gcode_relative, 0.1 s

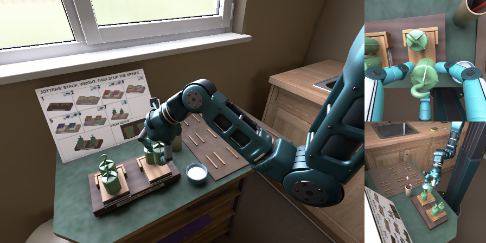R 303 286 154, 20 15 -97, -23 -95 -19, 39, tips 0 -29 151, 23 13 151, -24 14 151. Base. Camera -103 266 551, 80 -10 -59, -14 -99 -2

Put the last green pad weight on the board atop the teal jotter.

G91 G1 X-0.7 Y4.0 Z-6.8 A0.2 B0.0 C0.9 S24.0
